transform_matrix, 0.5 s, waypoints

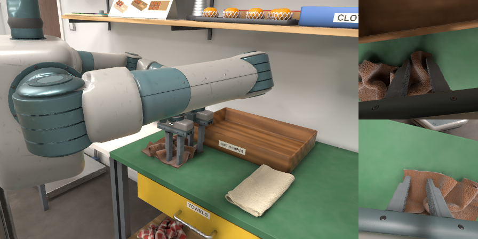R 477 118 16, 0 0 -100, -42 91 0, 35. L 601 170 16, 0 0 -100, 37 -93 0, 36. Base. Camera 41 -682 529, 46 81 -36, 87 -48 3
right matrix: -0.909 -0.417 -0.001 0.477 -0.417 0.909 0.000 0.118 0.001 0.000 -1.000 0.016; gripper: 0.035
left matrix: 0.929 0.370 -0.001 0.601 0.370 -0.929 -0.002 0.170 -0.002 0.002 -1.000 0.016; gripper: 0.036
base: 0.000 0.000 0.000

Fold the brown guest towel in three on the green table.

right matrix: -0.909 -0.417 -0.002 0.477 -0.417 0.909 -0.001 0.118 0.002 0.000 -1.000 0.015; gripper: 0.021
left matrix: 0.929 0.370 -0.002 0.601 0.370 -0.929 -0.003 0.169 -0.003 0.002 -1.000 0.015; gripper: 0.022
